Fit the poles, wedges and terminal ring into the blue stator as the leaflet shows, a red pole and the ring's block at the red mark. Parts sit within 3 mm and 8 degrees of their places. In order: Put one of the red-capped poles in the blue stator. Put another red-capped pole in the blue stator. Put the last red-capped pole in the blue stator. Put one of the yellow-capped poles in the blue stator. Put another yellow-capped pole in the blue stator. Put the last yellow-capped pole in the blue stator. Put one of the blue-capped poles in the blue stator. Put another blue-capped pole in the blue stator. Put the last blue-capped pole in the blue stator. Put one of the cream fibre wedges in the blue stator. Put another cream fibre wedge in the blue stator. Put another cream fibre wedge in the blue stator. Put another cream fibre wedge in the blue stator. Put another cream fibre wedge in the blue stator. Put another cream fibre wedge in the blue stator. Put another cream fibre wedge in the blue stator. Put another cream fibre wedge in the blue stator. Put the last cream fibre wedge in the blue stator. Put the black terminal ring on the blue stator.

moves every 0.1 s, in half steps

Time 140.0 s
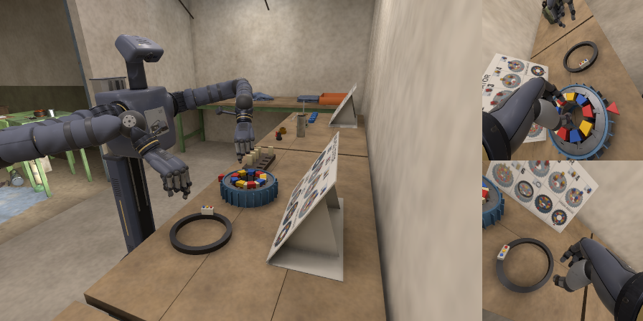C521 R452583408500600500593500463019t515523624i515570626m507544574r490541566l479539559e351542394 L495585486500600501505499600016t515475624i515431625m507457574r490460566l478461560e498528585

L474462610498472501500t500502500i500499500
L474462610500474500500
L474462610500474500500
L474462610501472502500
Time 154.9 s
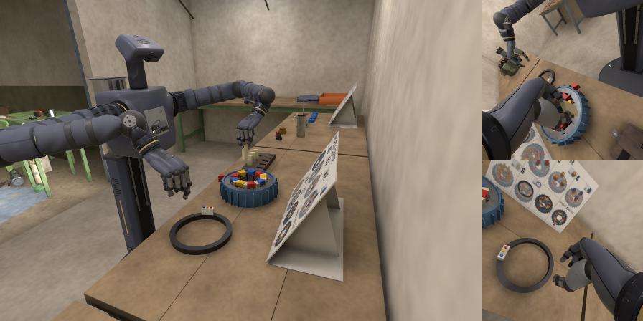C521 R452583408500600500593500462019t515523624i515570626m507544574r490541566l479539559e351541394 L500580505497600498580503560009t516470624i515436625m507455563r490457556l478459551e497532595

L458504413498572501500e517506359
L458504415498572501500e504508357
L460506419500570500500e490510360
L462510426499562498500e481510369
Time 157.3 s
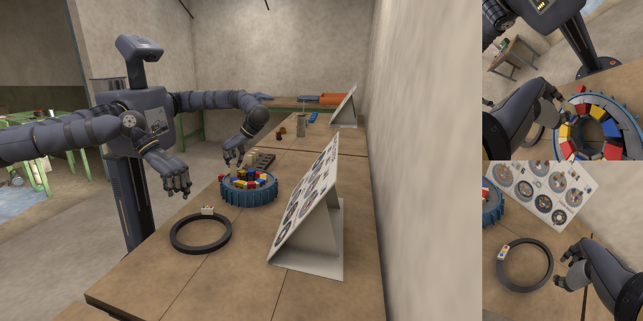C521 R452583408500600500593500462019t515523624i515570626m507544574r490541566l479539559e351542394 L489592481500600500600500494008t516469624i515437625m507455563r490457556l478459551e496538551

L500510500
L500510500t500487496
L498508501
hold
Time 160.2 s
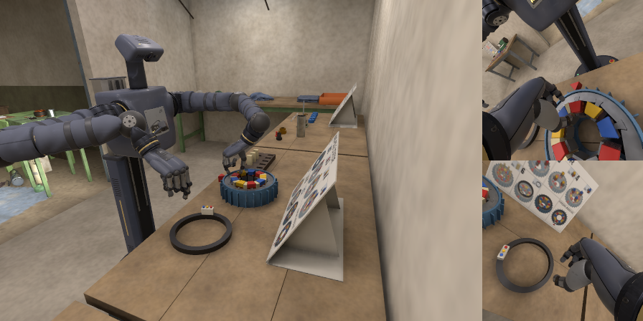C521 R451583408500600500593500462019t515523624i515570626m507544574r490541566l479539559e351541394 L489597483500600500600500493020t515478624i515429625m507456574r490460566l479461559e496542551

L519442574501512502500t500499500i500501500m499500500e515464563
L529462602501516502500t500496500i500504500e516478585
L534482617501518502500t500501500i500499500m500500501e513486595
L534494624501518504500e508494599
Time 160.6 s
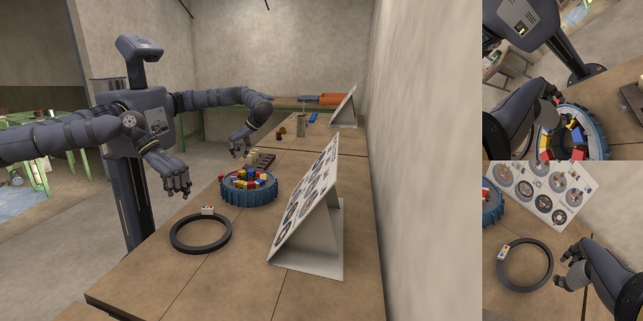C521 R452583408500600500593500463019t515523624i515570626m507544574r490541566l479539559e351542394 L495590505499600500598501481016t515475624i515432625m506457574r490460566l479461559e499536569

L534498624501520504500e503496594
L534504624503520503500e497500590
L534510624503520503500e492504587
L533518616503518503500e489504578
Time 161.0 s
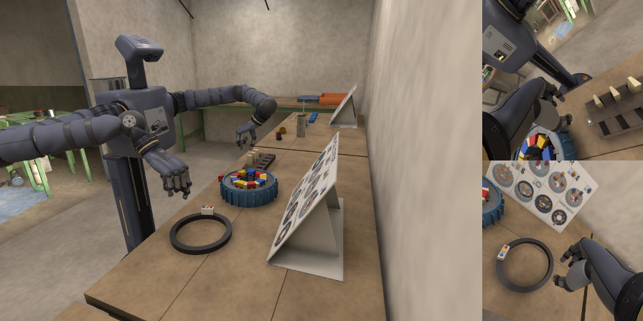C521 R451583408500600500593500463019t515523624i515570626m507544574r490541566l479539559e351541394 L502590529497600500595503469018t515476624i515431625m506457574r490460566l479461559e499536589

L529530602503516501500e486492564
L519540568503510501500e490498539
L508544531501506502500e497512516
L503530508
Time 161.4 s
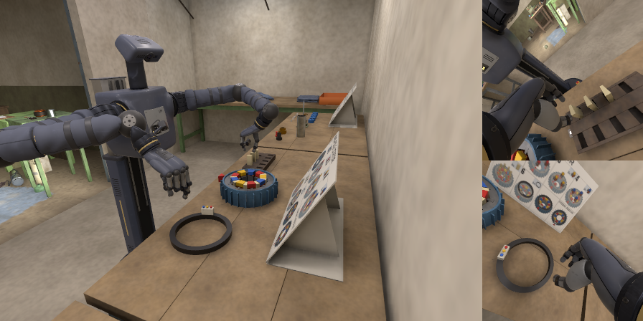C521 R451583408500600500593500462019t515523624i515570626m507544574r490541566l479539559e351542394 L506599544496600501592504461018t515476624i515431625m506457574r490460566l479461559e497536599

L501512502502500499500
hold
L500500500
L500502500
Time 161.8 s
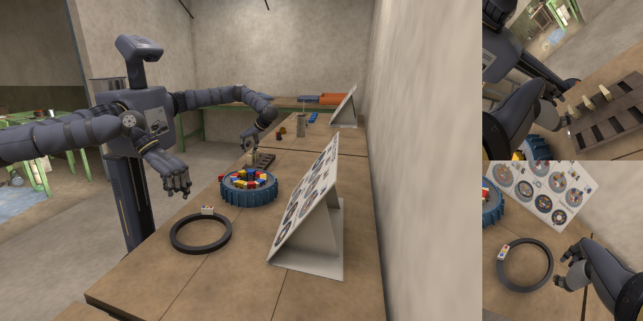C521 R451583408500600500593500462019t515523624i515570626m507544574r490541566l479539559e351541394 L506600544496600502592504461018t515476624i515431625m506457574r490460566l479461559e497537598

L503516501
L503530501501500497500t500497500i500503500
L501530502t500496500
L498522501t500496500i500504500
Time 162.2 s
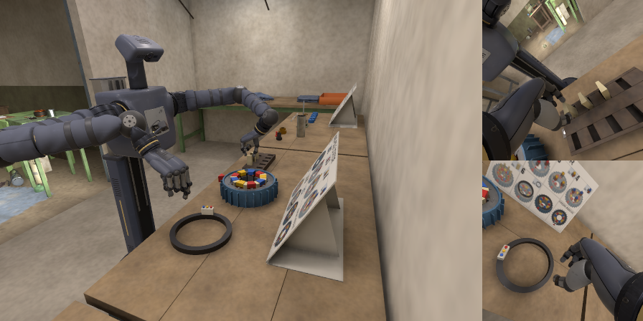C521 R452583408500600500593500462019t515523624i515570626m507544574r490541566l479539559e351541394 L506605545497600503592503461014t515474624i516433625m506457574r490460566l479461559e497539598

L500512500t500496500i500504500
hold
Lm500500499
Lt501492498i501508498m500500497r500500498l500499498
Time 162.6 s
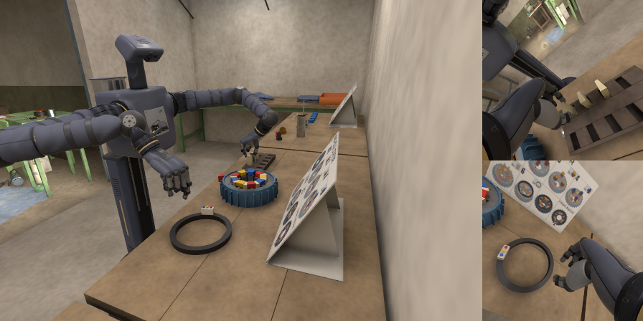C521 R451583408500600500593500462019t515523624i515570626m507544574r490541566l479539559e351541394 L506606545497600502592503461012t515472624i516434626m506457574r490460566l479461559e497540598

L500496500t501487496i502513496r500500497l501500497
L500474500t501487496m500500497r500500497l501500497
L500446500500498500500t501486496i502514496m500500497r500500497l501499497
L499418498500496500500m500500497r500500497l501499498e494462508
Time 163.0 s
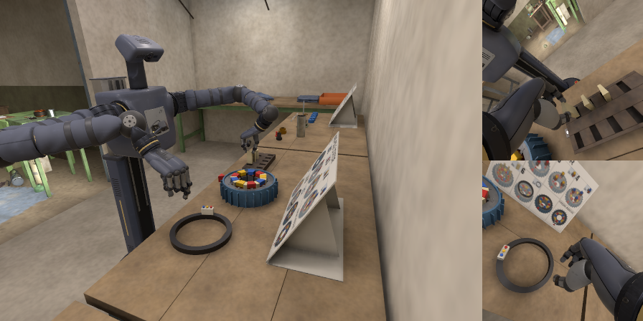C521 R452583408500600500593500462019t515523624i515570626m507544574r490541566l479539559e351541394 L506598545497600502592503462010t515471624i516436625m506457570r490460562l479460555e497538599

L497402492500490500500i501514496m500500497r500500497l500500498e492442503
L495414479500468500500m500500497r500499497l500500498e490438501
L490440463500444500500e491460505
L489468455500432500500m500500497r500499497l500499498
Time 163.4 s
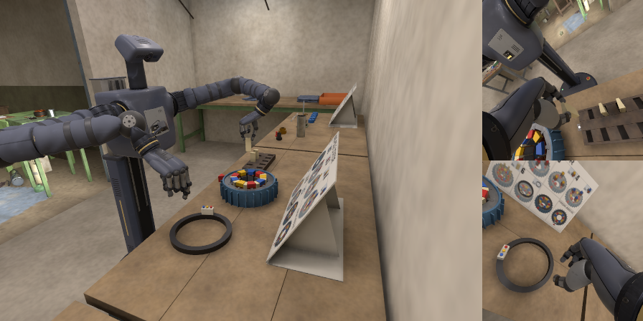C521 R451583408500600500593500462019t515523624i515570626m507544574r490541566l479539559e351542394 L505582539498600502600503490010t515471624i515436625m506457566r490459558l479460553e495527600

L488488453499428503500
L488496453498428501500
L488498451498428501500m500499498r500499499l500499499
L488496451498426501500
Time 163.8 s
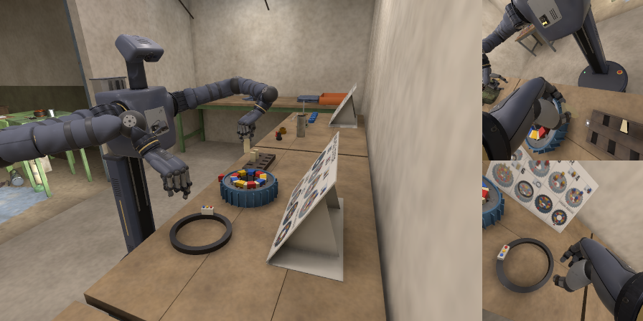C521 R452583408500600500593500462019t515523624i515570626m507544574r490541566l479539559e351542394 L502580528496600500590503543010t515471624i515436625m506456564r490458556l478459551e494527604

L486498452498426501500e486492532
L486500452497426499500m500499499r499499499e484484529
L488500451497426499500e484482527
L488500451497428499500e486478520
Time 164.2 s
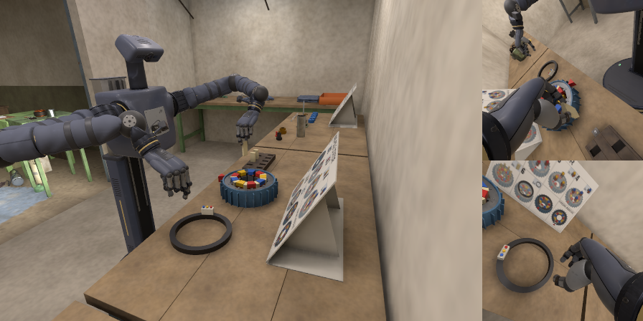C521 R451583408500600500593500462019t515523624i515570626m507544574r490541566l479539559e351542394 L500580518497600498554503584010t515471624i515436625m506455562r490457556l478459551e491524610

L485502450497428499500e486468509
L485504450499426498500e485450494
L486502452499428498500e483430476
L487502456497436499500e479414463
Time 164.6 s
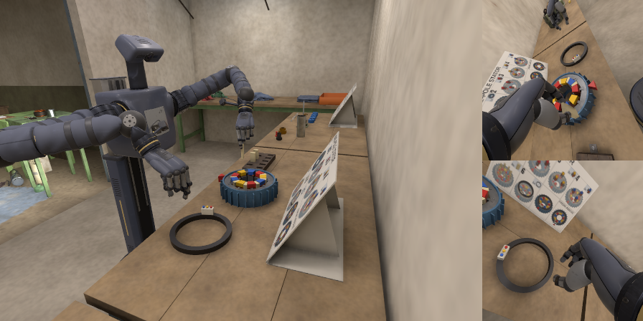C521 R452583408500600500593500462019t515523624i515570626m507544574r490541566l479539559e351541394 L497580507499600497503503600010t515471624i515436625m506455562r490457556l478459551e488514609

L489502461497446499500
L490502465499452498500
L492502471499456498500
L492502475500460500500e453416417
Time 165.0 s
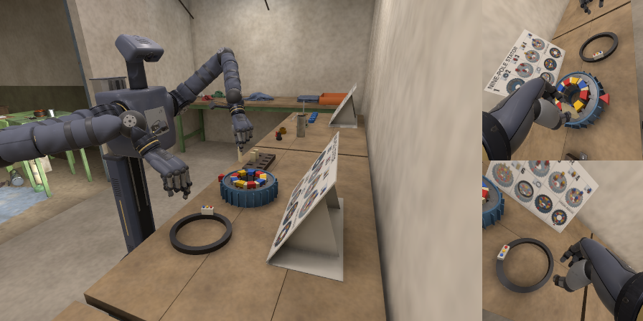C521 R452583408500600500593500462019t515523624i515570626m507544574r490541566l479539559e351541394 L495581500501600497469503595010t515470624i515437625m506455562r490457556l478458551e480492594

L490502478500464500500e474456441
L492504477500462500500e504496467
L493504468498452501500e531530474
L493506462497444499500e541544465
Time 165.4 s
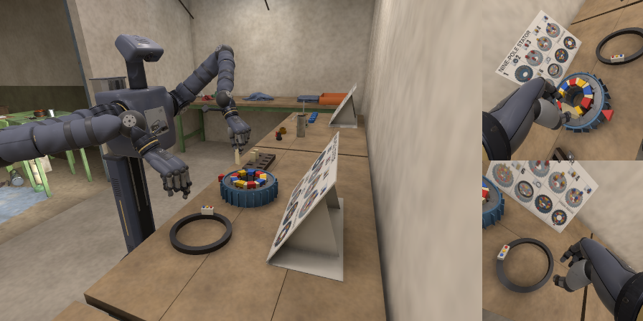C521 R452583408500600500593500462019t515523624i515570626m507544574r490541566l479539559e351541394 L493582494502600497440504580010t515470624i515437625m506455562r490457556l478459551e480490584

L493518468497456499500e532538457
L495530480500474500500
L497524492500488500500
hold
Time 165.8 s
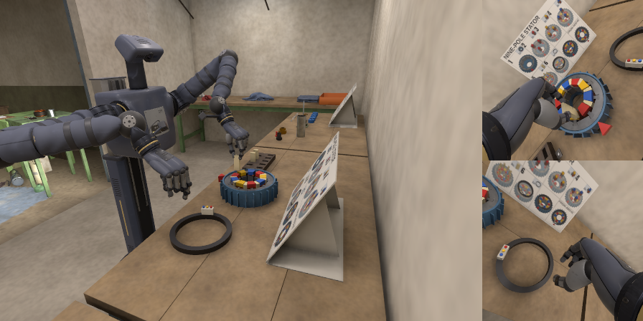C521 R451583408500600500593500462019t515523624i515570626m507544574r490541566l479539559e351542394 L492587490503600497427504568009t515470624i515437625m506455562r490457556l478459551e485496576

hold
hold
hold
L497500499497500499500
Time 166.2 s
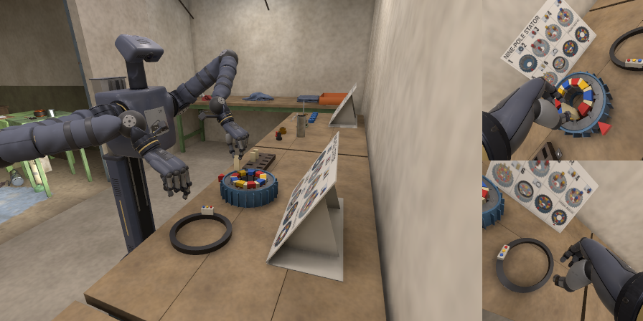C521 R451583408500600500593500462019t515523624i515570626m507544574r490541566l479539559e351542394 L492586490503600497427504568009t515470624i515437625m506455562r490457556l478459551e485496576

L497500499493500498500
L498504501
L500508500
L500510500
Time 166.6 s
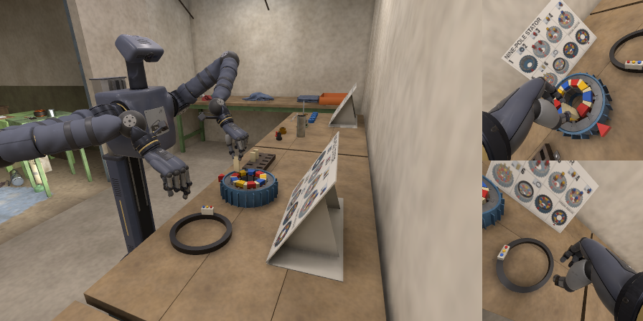C521 R452583408500600500593500462019t515523624i515570626m507544574r490541566l479539559e351542394 L492588490504600494427507568009t515470624i515437625m506455562r490457556l478459551e486497577

L500512500
L500512500
L501510502499500498500
L501508502
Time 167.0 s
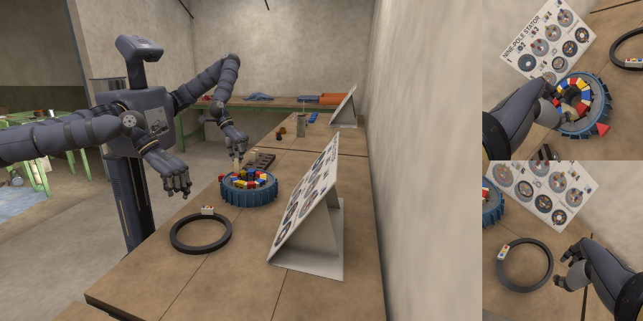C521 R452583408500600500593500462019t515523624i515570626m507544574r490541566l479539559e351542394 L492590490505600494427508568009t515470624i515437625m506455562r490457556l478459551e487499576

L500510500
L500510500
L500510500
L500510500
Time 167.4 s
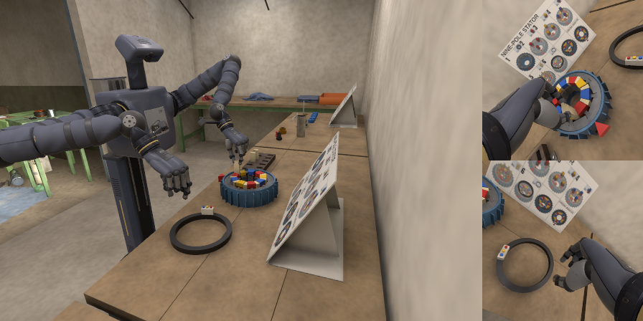C521 R452583408500600500593500462019t515523624i515570626m507544574r490541566l479539559e351542394 L492592490505600494427508568009t515470624i515437625m506455562r490457556l478458551e488501576

L500510500
L500510500
L500508500
L500506500
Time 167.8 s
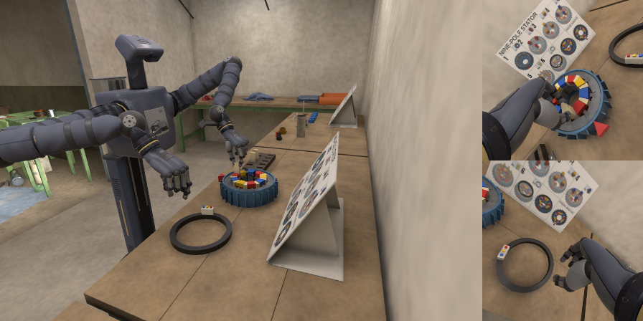C521 R452583408500600500593500462019t515523624i515570626m507544574r490541566l479539559e351542394 L492594490505600494427508568009t515470624i515437625m506455562r490457556l478459551e489503575

hold
hold
hold
L498516501e504506492
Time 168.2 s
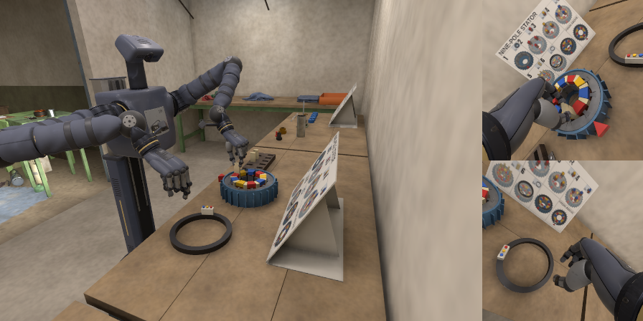C521 R451583408500600500593500462019t515523624i515570626m507544574r490541566l479539559e351542394 L492595490505600494427508568009t515470624i515437625m506455562r490457556l478458551e490503575

L498532501
L500538500e520540495
L500538500e525552504
L499532503e520542504
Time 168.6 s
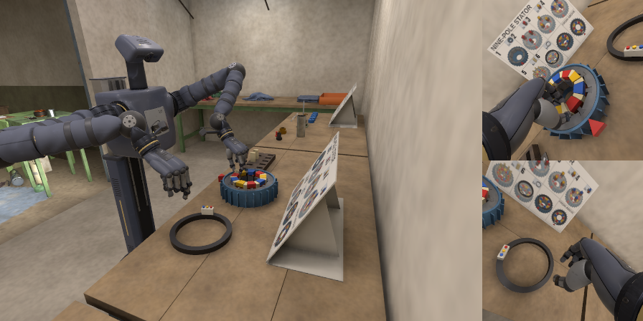C521 R452583408500600500593500462019t515523624i515570626m507544574r490541566l479539559e351542394 L492602490505600494427507568009t515470624i515437625m506455562r490457556l478459551e493511574

L499522503t500490498i502510497
L498512501t500497499i501504499
Lt500501500i500500499
Lt500502500i500499500
